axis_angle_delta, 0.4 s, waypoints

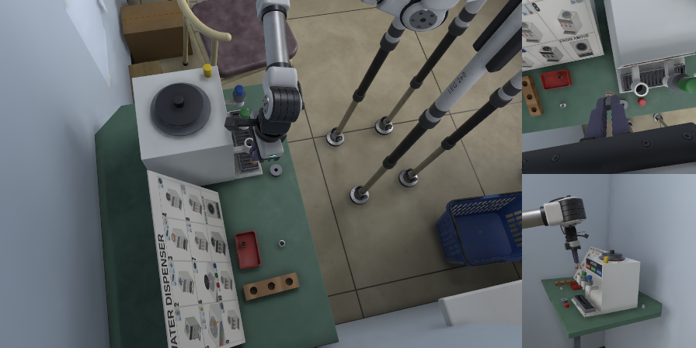R 724 198 232, 21 -1 -98, -5 -100 0, 9. Base. Camera 868 558 1121, -15 -32 -94, -95 30 5

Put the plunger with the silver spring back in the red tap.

position: -0.8 -6.2 3.1; rotation: -0.09 0.09 -0.99 2.5; gripper: 0.6
base: 0.0 0.0 0.0
